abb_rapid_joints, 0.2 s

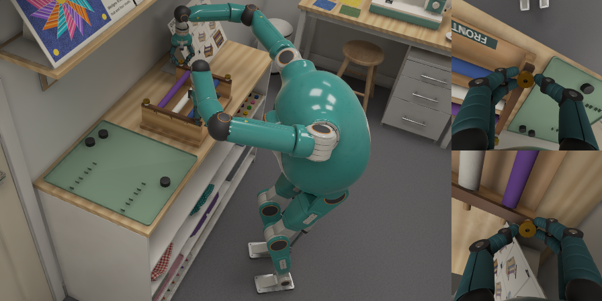R joints 79 93 -54 84 -82 93 -168, 489 -496 143, 0 0 -100, 100 0 0, 24, tips 0 -21 145, 12 20 147, -12 20 147. L joints 115 22 -72 83 -84 93 168, 438 -102 143, 0 0 -100, 13 99 0, 24, tips 0 20 146, 12 -21 146, -12 -20 147. Torso joints 432. Base. Camera 578 1351 1403, -13 -70 -70, -99 10 8
T_ROB_R: MoveAbsJ [78.9,92.9,-54.1,84.0,-81.8,92.5,-167.8], vmax, fine, tool0;
T_ROB_R: g_MoveTo 23.7;
T_ROB_R: Set_thumb [0.0,-21.3,145.3];
T_ROB_R: Set_index [11.5,19.5,146.6];
T_ROB_R: Set_middle [-11.5,19.5,147.0];
T_ROB_L: MoveAbsJ [115.3,22.3,-72.2,83.0,-84.1,92.9,168.5], vmax, fine, tool0;
T_ROB_L: g_MoveTo 23.5;
T_ROB_L: Set_thumb [0.0,20.5,145.6];
T_ROB_L: Set_index [11.5,-20.6,146.1];
T_ROB_L: Set_middle [-11.5,-19.7,146.5];
Set_torso [432.4];
Set_base [0.0,0.0,0.0];

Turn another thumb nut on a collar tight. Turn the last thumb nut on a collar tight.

T_ROB_R: MoveAbsJ [78.8,92.9,-54.1,84.0,-81.7,92.6,-159.6], vmax, fine, tool0;
T_ROB_R: g_MoveTo 15.8;
T_ROB_R: Set_thumb [0.0,-17.3,145.2];
T_ROB_R: Set_index [11.5,14.7,146.6];
T_ROB_R: Set_middle [-11.5,13.7,146.0];
T_ROB_L: MoveAbsJ [115.2,22.1,-71.9,82.9,-84.3,93.1,160.3], vmax, fine, tool0;
T_ROB_L: g_MoveTo 16.3;
T_ROB_L: Set_thumb [0.0,17.3,145.5];
T_ROB_L: Set_index [11.5,-16.7,146.6];
T_ROB_L: Set_middle [-11.5,-16.8,146.5];
Set_base [0.1,0.1,0.0];
